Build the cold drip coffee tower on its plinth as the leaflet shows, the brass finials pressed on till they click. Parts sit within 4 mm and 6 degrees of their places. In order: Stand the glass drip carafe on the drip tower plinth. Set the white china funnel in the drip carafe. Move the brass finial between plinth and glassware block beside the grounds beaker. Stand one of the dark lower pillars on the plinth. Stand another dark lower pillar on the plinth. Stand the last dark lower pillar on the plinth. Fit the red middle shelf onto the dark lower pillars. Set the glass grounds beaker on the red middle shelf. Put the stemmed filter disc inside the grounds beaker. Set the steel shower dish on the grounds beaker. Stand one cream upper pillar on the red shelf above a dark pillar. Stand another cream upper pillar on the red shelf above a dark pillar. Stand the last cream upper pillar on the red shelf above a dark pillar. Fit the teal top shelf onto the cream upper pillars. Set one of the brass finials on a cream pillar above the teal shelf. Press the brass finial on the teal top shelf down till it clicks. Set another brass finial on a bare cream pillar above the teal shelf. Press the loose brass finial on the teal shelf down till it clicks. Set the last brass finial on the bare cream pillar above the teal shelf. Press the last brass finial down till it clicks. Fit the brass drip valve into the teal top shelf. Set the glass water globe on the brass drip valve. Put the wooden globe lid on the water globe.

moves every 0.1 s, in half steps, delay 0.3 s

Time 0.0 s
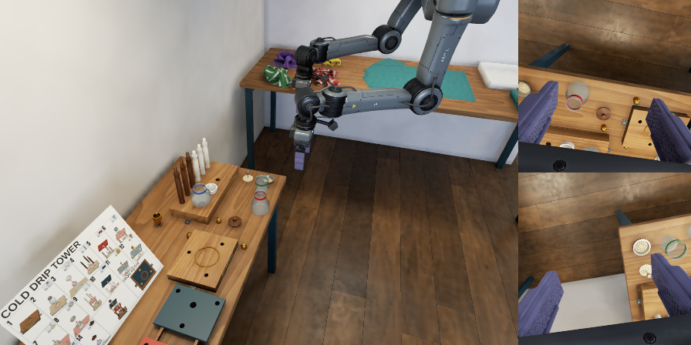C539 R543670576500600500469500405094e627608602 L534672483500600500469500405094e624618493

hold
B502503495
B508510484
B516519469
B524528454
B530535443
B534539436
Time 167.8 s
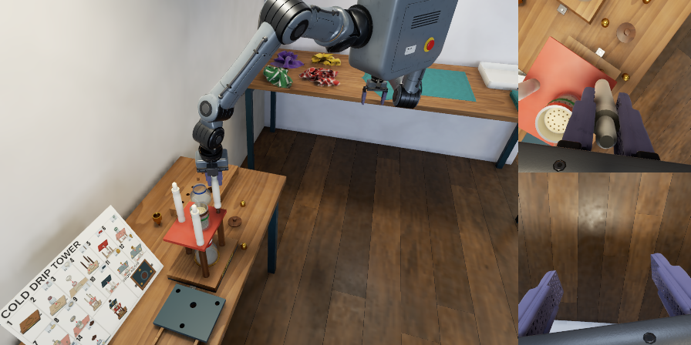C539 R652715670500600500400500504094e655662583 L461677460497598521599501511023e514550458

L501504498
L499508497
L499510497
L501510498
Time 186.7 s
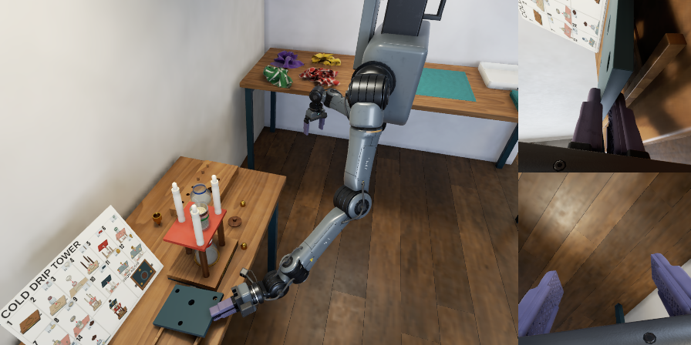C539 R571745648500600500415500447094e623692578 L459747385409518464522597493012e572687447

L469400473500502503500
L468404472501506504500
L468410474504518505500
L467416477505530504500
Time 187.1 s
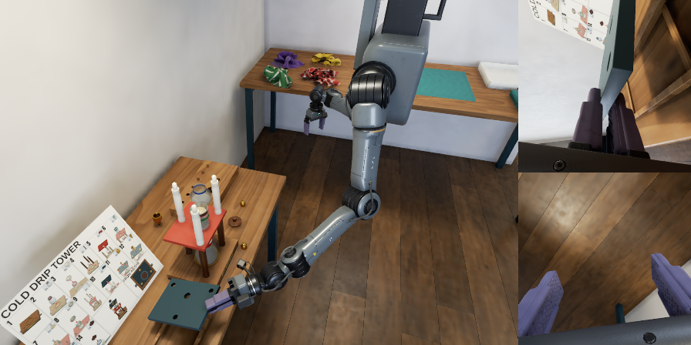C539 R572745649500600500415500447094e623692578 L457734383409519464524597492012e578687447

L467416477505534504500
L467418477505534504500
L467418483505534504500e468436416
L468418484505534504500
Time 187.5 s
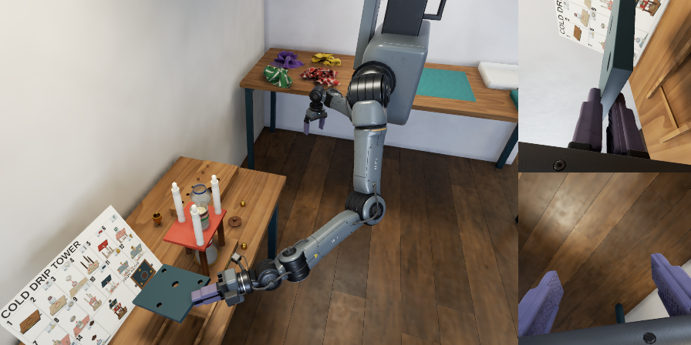C539 R572745649500600500415500447094e623692578 L449712377404519480521597491012e578682435

L468416484505534504500
L466416486507534502500
L467416493507534502500
L468416497506532505500
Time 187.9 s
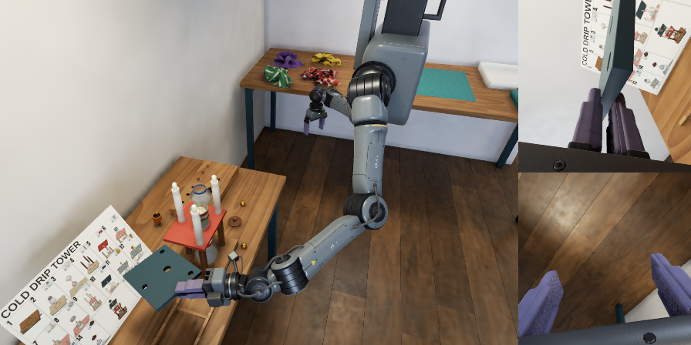C539 R572745649500600500415500447094e623692578 L443696374402517504517598490012e571668417

L470416508506532505500
L472414519507534502500e428396482
L478420537506534501500e450418491
L488434560504534502500
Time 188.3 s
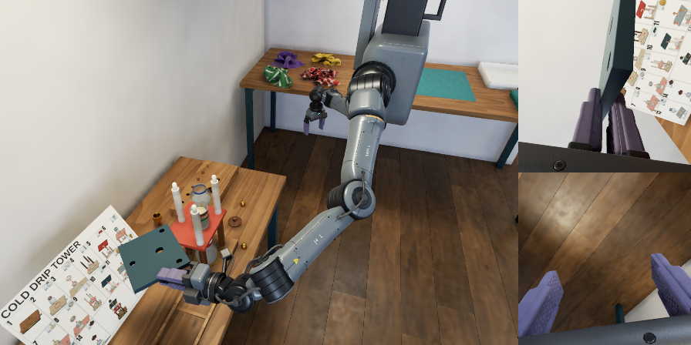C539 R572745648500600500415500447094e623692578 L435675372407514534511599491012e555647404

L495454579506534505500
L501472593508534504500
L506486596507534502500
L509494597507534502500
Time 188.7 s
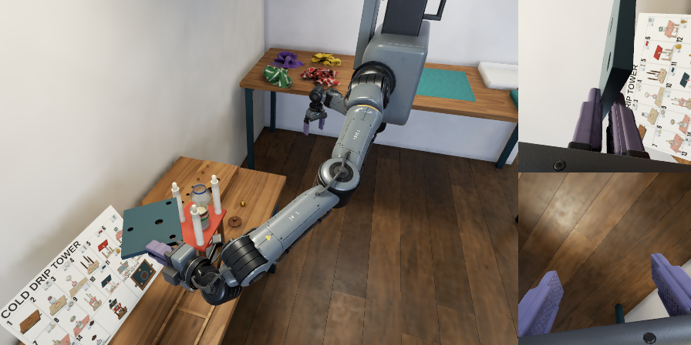C539 R571745648500600500415500447094e623692578 L432660380417512555509599492012e543629401

L509500597507534502500
L509506597507534502500
L508512592508534504500
L508518585508532504500
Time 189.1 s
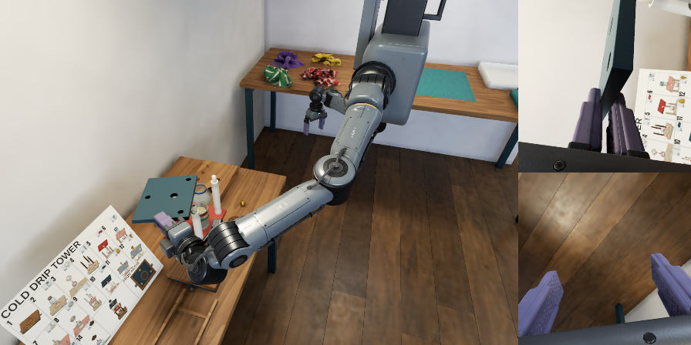C539 R572745648500600500415500447094e623692578 L433657404437507577505600495012e541627402

L505528559506524501500
L502534532503516500500
L501522512
hold
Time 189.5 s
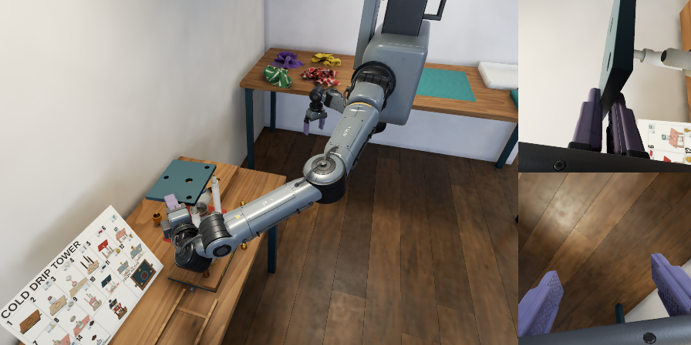C539 R572745649500600500415500447094e623692578 L435660423458502591502600498012e536628404

hold
hold
L498498501503500500500
hold
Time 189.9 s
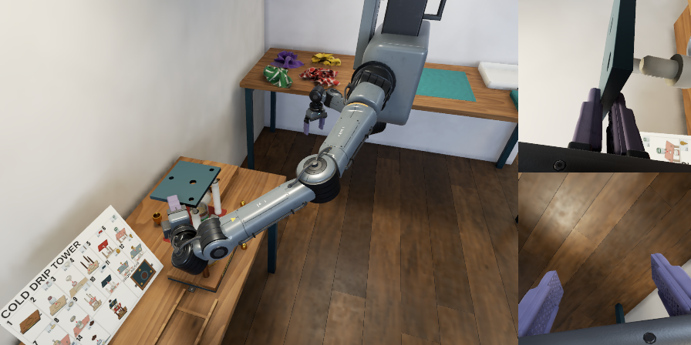C539 R572745649500600500415500447094e623692578 L435664426462502593501600499012e533630407

L502500499
L505500494501498502500
L505500494502496503500
L503504498
L501508502
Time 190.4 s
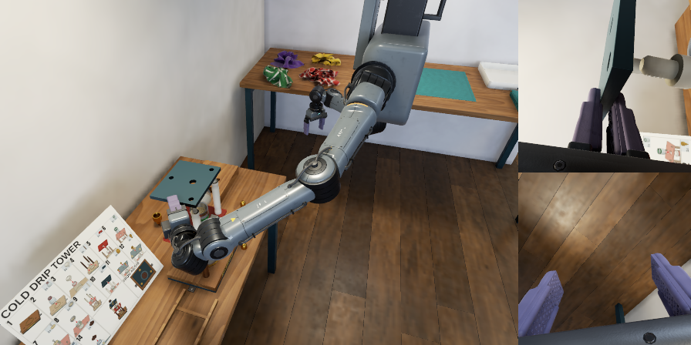C539 R572745649500600500415500447094e623692578 L435664426462501593501600499012e533630407

L500508500
L499508498
L500510500
L500510500
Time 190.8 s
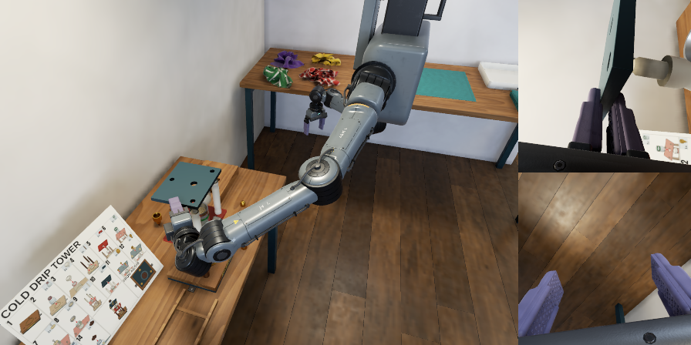C539 R572745649500600500415500447094e623692578 L436665425461500592500600500012e534631406

L500512500
L500512500497500500500
L500514500
L501516502
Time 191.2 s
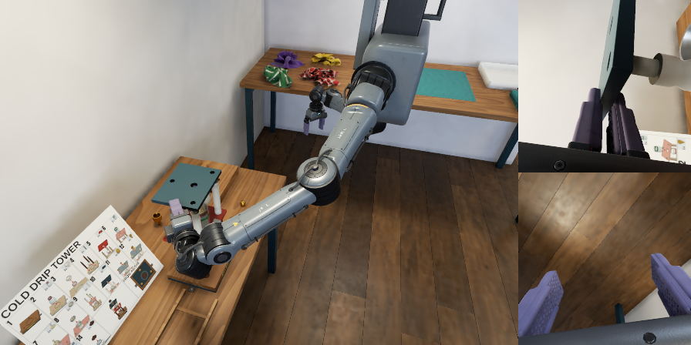C539 R571745648500600500415500447094e623692578 L436667425461499592500600501012e534632408

L501518502
L500498500502500499500
hold
hold
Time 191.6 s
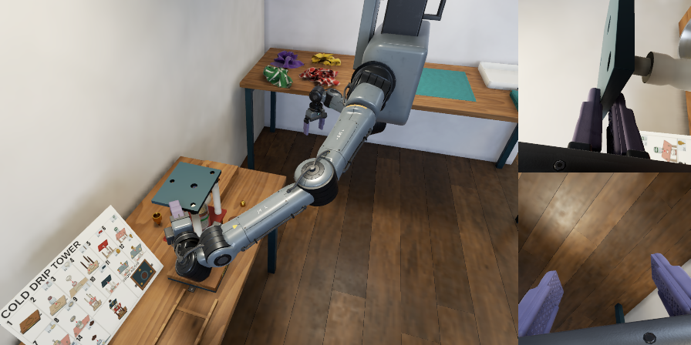C539 R571745648500600500415500447094e623692578 L436668425461497592499600503012e533634409

hold
hold
hold
L501496502
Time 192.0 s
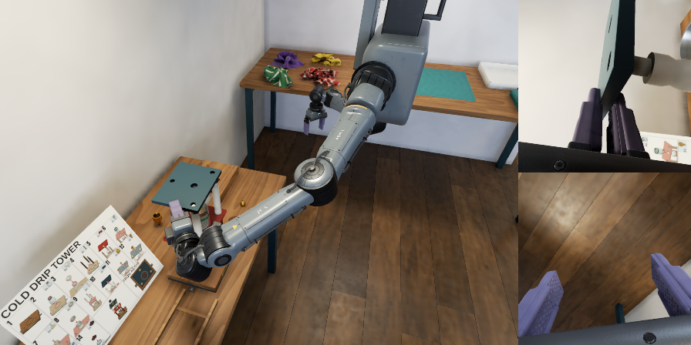C539 R572745649500600500415500447094e623692578 L436668425461496592499600504012e532634409

L500492500
L500490500500502500500
L500488500500504500500
L500486500
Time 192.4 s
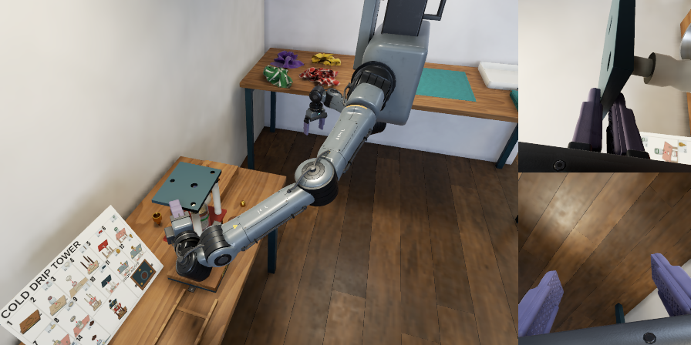C539 R572745649500600500415500447094e623692578 L436667425461497592499600503012e533634409

L500488500
L500494500
L498496501503502500500
L498498501
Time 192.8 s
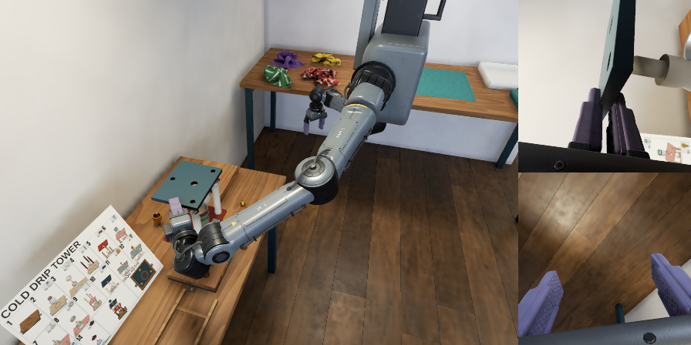C539 R571745649500600500415500447094e623692578 L436665425463498593499600502012e533632408

hold
hold
hold
hold
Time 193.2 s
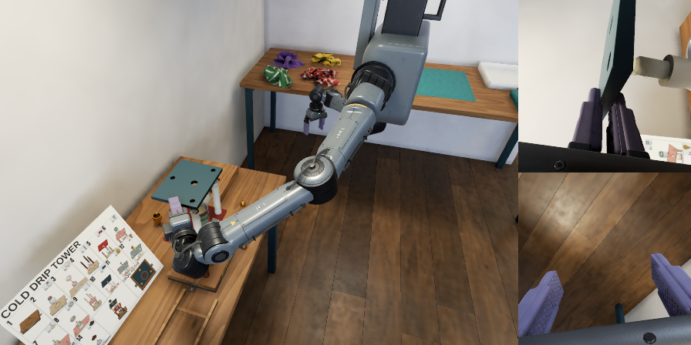C539 R571745649500600500415500447094e623692578 L436665425463497593499600503012e532632408

L499496498
hold
hold
hold
L500498500499500498500
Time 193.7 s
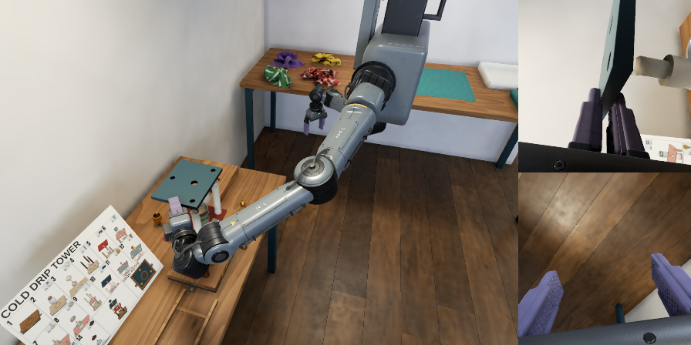C539 R572745649500600500415500447094e623692578 L436665425463497593499600503012e532632408

L499498498496498498500
L499500498
L500504500500500500500
L500506500
L500506500
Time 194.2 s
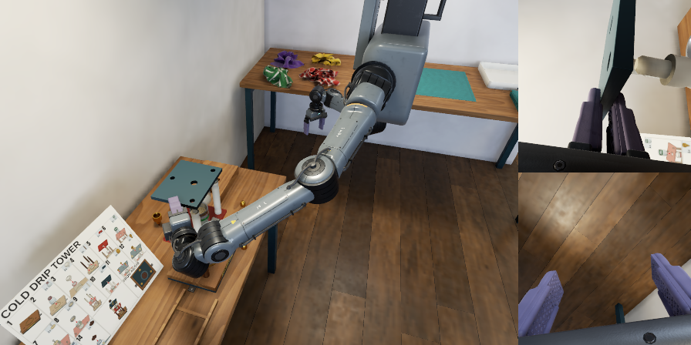C539 R572745649500600500415500447094e623692578 L436664425463499593500600500012e533631408

L500508500
L500510500
L500510500
L498508501
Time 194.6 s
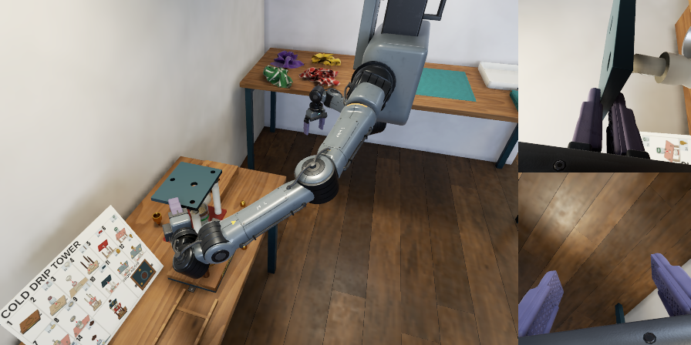C539 R572745649500600500415500447094e623692578 L436666425463500593499600500012e532631408

L500508500
L499508498
L499510498
L500510500
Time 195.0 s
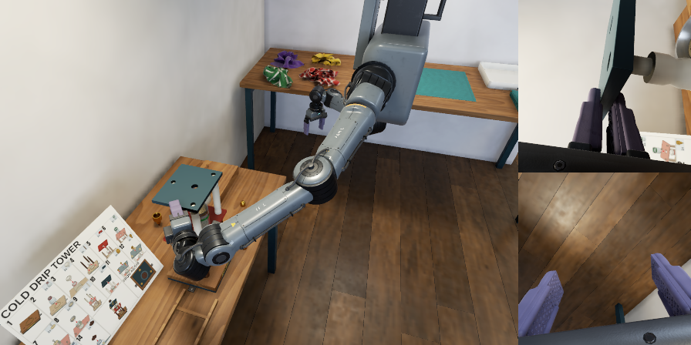C539 R572745649500600500415500447094e623692578 L436668425463500593499600500012e532633409

L500508500
L500508500
L498508501
L498508501
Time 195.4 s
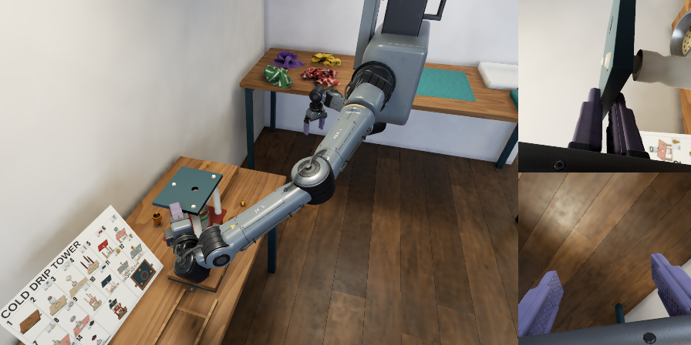C539 R572745649500600500415500447094e623692578 L436670425463500593499600500012e531634410

L500506500
hold
hold
L500502500498500501518
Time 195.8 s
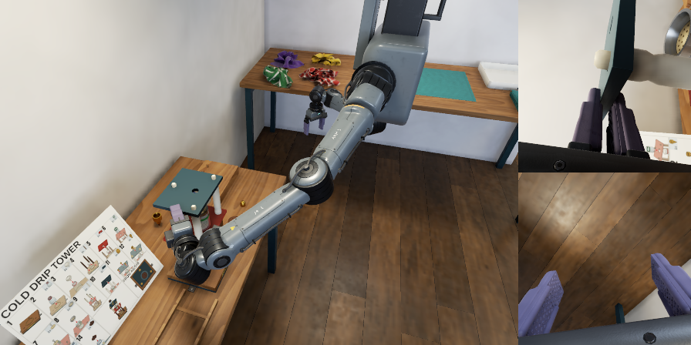C539 R572745649500600500415500447094e623692578 L436672425463500593500600500012e530635411

hold
hold
hold
hold
hold
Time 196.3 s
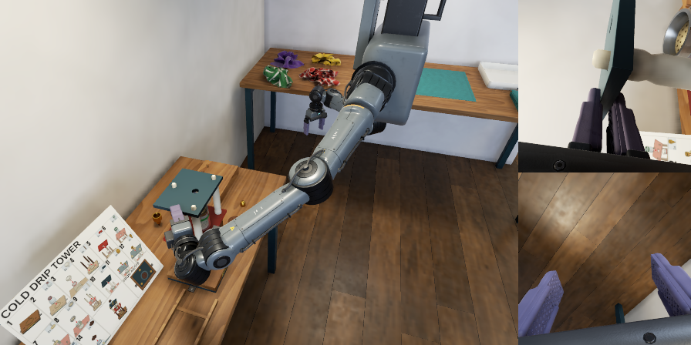C539 R571745648500600500415500447094e623692578 L436672425463500593500600500012e530635411

L502500493
L508500481
L512500470
L515500463
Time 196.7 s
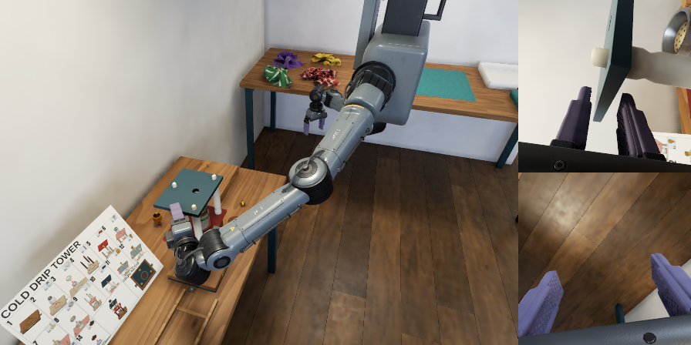C539 R572745649500600500415500447094e623692578 L436673425463500593500600500030e530635411

L514500462
L513500467
L509500478
L505500491
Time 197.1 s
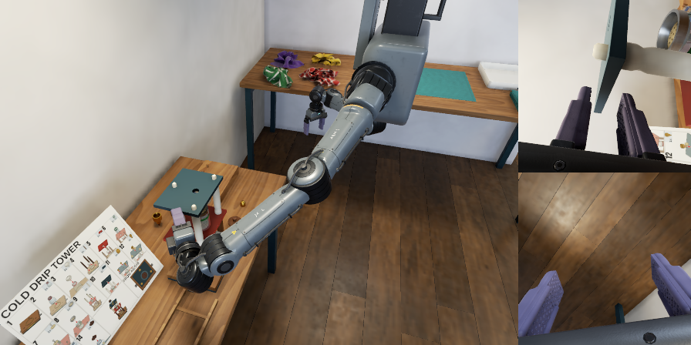C539 R572745648500600500415500447094e623692578 L438673419463500593500600499030e528636412

hold
hold
hold
L515504491493500500516
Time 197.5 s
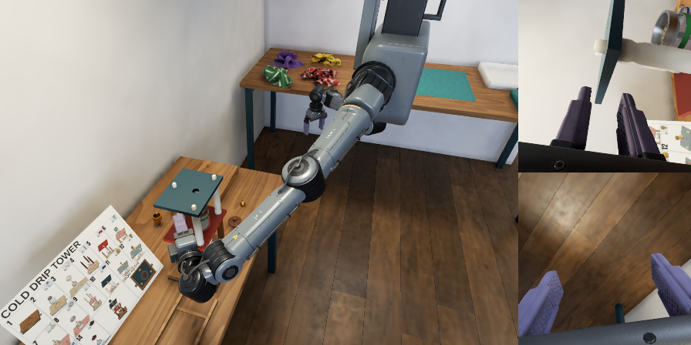C539 R571745649500600500415500447094e623692578 L440673414463500593500600499030e526637415

L534508482487500503500
L549514478481502505500
L557524479475504504500
L559536488472504504500
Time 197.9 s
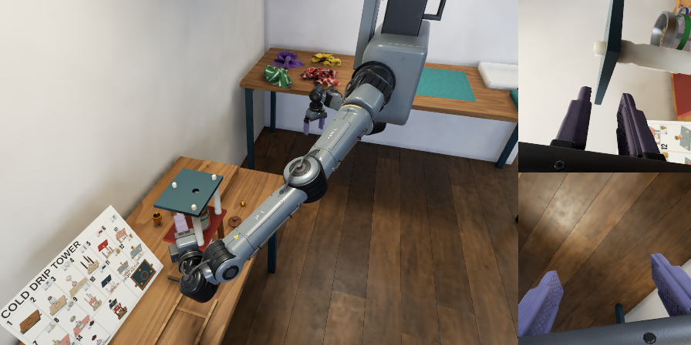C539 R571745649500600500415500447094e623692578 L442673413463502593499600498030e528636413

L559548498469504506500
L558558506468504507500
L553566513466504506500
L546568520466506506500
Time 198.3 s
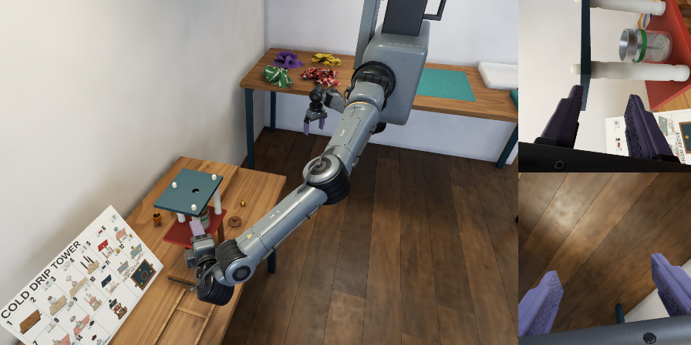C539 R571745648500600499415500447094e623692578 L453678409464517592496598480046e538627403

L541562527469506506500
L539558531471506505500
L535556539471506505500
L527554542469506506500e579552495
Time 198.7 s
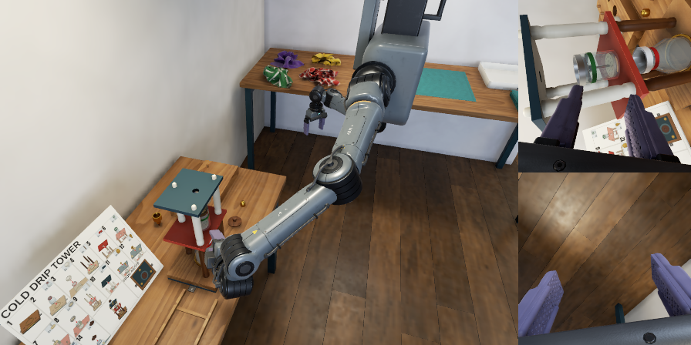C539 R572745648500600500415500447094e623692578 L465692412465538586490590457046e543625400

L517558542466504506500e572538498
L511560544466502506500e558538503
L509560548468502507500
L513562550466504508500
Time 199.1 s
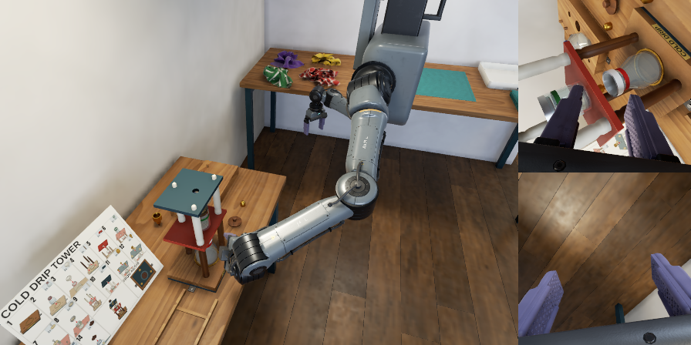C539 R572745648500600500415500447094e623692578 L471704419466553578485579441046e557638399

L513564550465504507500
L512562549466504506500
L512560549468504507500
L513558550468504507500
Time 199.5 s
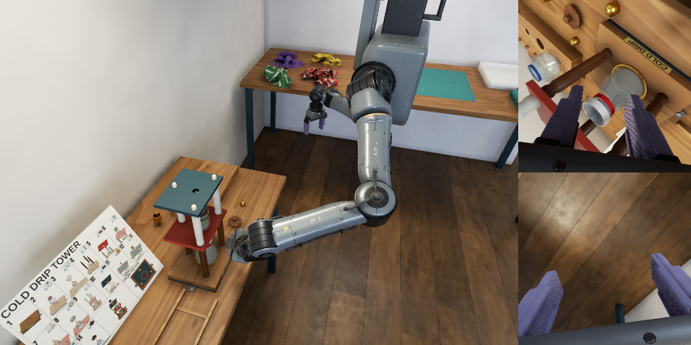C539 R572745648500600500415500447094e623692578 L475717430465569563480560423046e569646401

L517556552466504506500
L517554552465504507500
L519552554465504507500
L522546554468504507500
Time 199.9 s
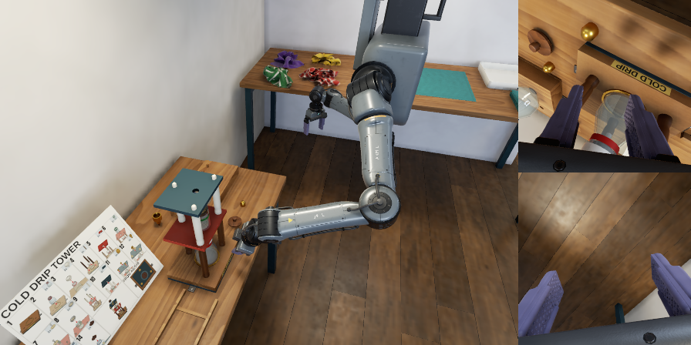C539 R571745648500600500415500447094e623692578 L477731441463582545475537411046e573652404

L521534544475502504500
L517522532482502503500
L508512517490502503500
hold
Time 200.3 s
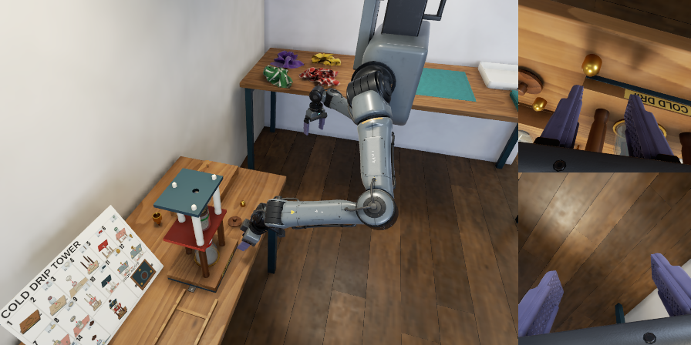C539 R572745648500600500415500447094e623692578 L481743453460589523470512405046e575658408

L500500500
hold
L500502500
L496512501
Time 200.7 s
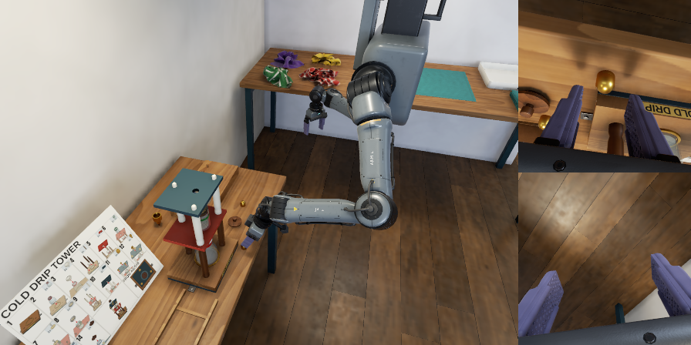C539 R572745649500600500415500447094e623692578 L484748459458590513469500405046e575661410

L490522503
L485530507
L485534507
L485530504
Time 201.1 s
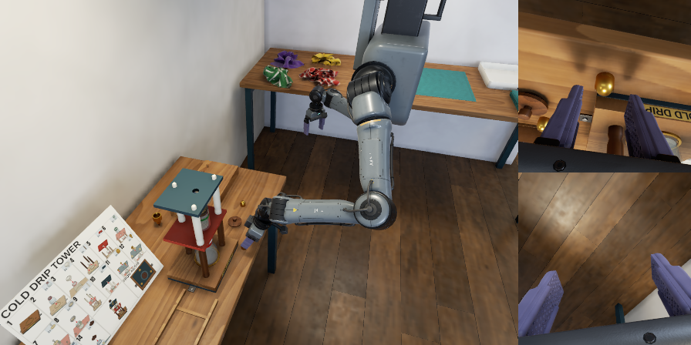C539 R572745648500600500415500447094e623692578 L484749459459590513469500405046e575661410

L490522503
L494512502
hold
hold
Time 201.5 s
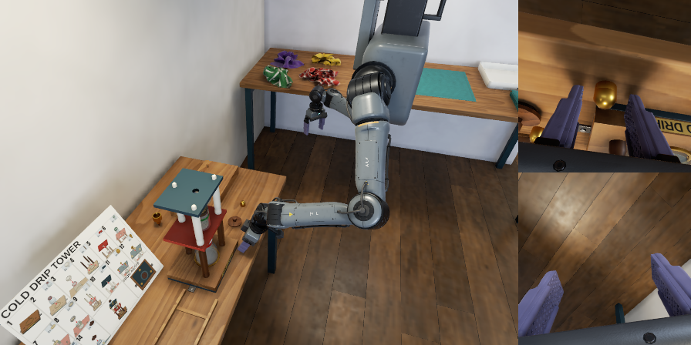C539 R572745649500600500415500447094e623692578 L480756460459590514469500405046e572666414

L502500499500500500465
hold
hold
hold
hold
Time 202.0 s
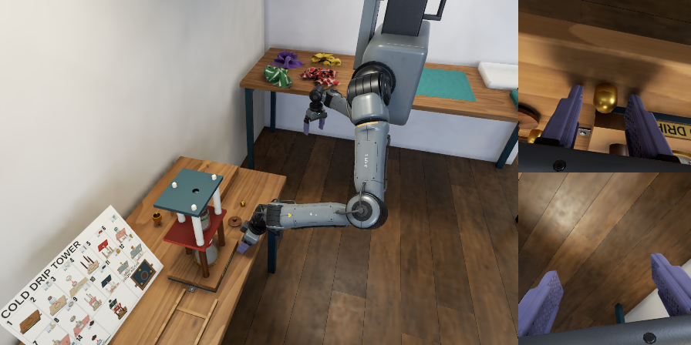C539 R572745648500600500415500447094e623692578 L480757460459590514469500405046e571666415

hold
hold
hold
L500478500
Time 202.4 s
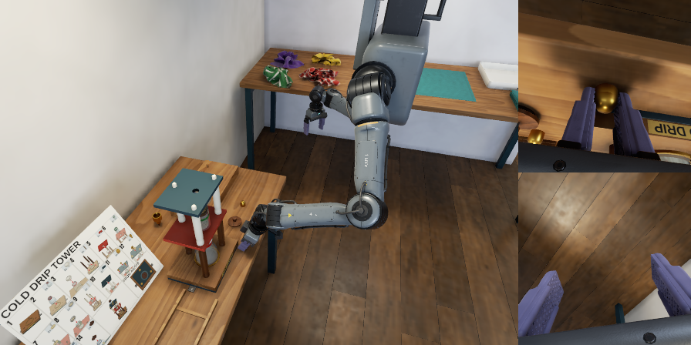C539 R572745649500600500415500447094e623692578 L480757460458590514469500405023e571666415

L500454500
L507428502500510500500e497460467
L512410506500522500500
L515402509500528500500
L515402516500530500500
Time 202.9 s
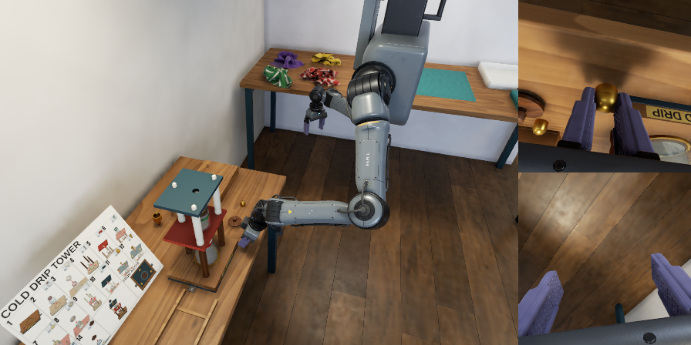C539 R572745649500600500415500447094e623692578 L480750461458590514468500405023e572665413

L514400522502532499500
L510400525502532499500
L502402529499532498500
L497404535499532498500
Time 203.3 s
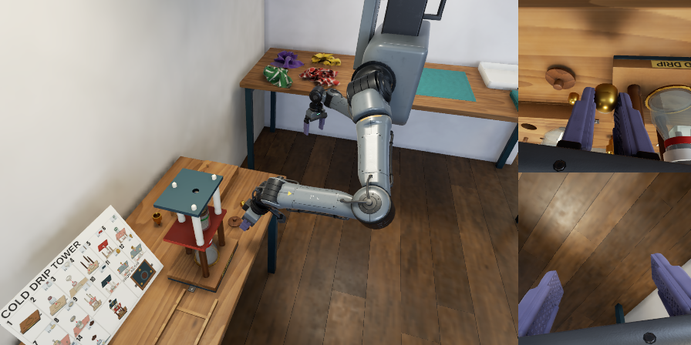C539 R572745648500600499415500447094e623692578 L484728463462590522449500414023e570652404

L489406541500532500500
L481408545500532500500e428438495
L473412544502532499500e419422499
L465414542502532499500e420408504
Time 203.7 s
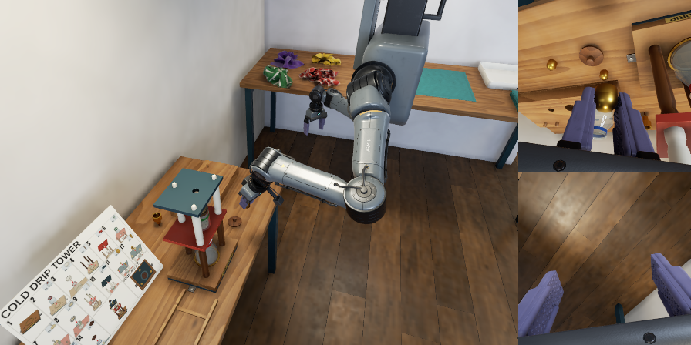C539 R571745648500600500415500447094e623692578 L484707470469590531429500429023e562641400

L455416537500532500500e422378510
L448418527500530500500e428350518
L439424509500530500500e445358530
L432432494503532500500
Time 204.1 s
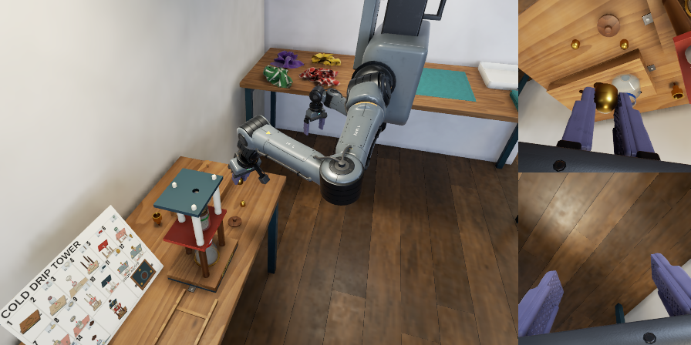C539 R572745648500600500415500447094e623692578 L479690479477590537416500446023e545624399

L427440478503532500500
L425450462500532500500
L425458449498530501500
L429466441500530500500
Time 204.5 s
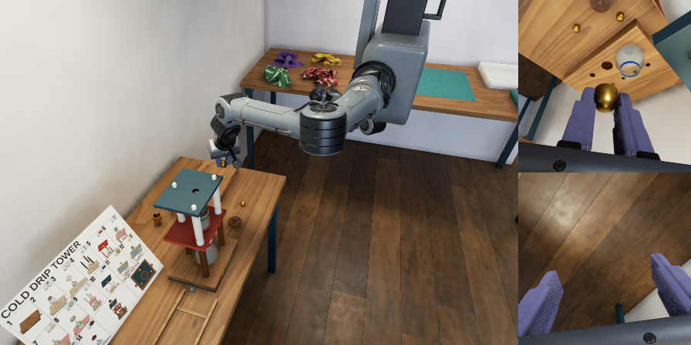C539 R571745648500600500415500447094e623691578 L464671481487590542404500470023e532594405

L433474433500530500500
L433478430500528500500
L432484428501518502500
L436492430
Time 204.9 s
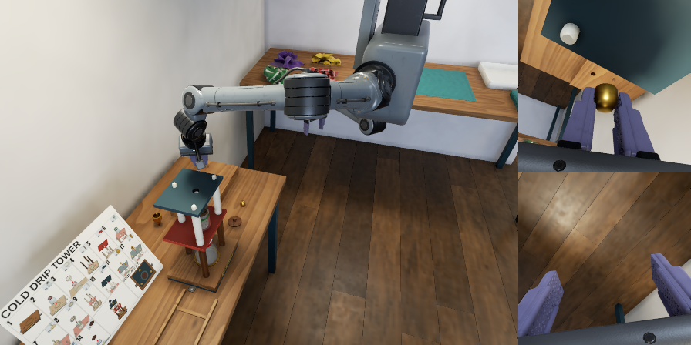C539 R572745648500600500415500447094e623691578 L449663471497590544400500491023e523580416

L454508444498500501500
L472518466
L488514484
hold
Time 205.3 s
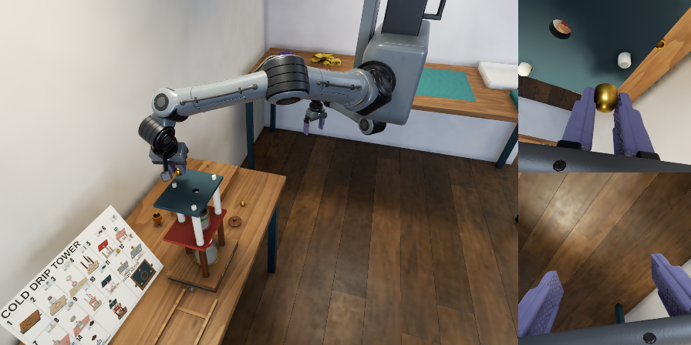C539 R571745648500600500415500447094e623691578 L434660453502590544400500506023e512577430

hold
L500500500
L500502500
L500506503
L498508504
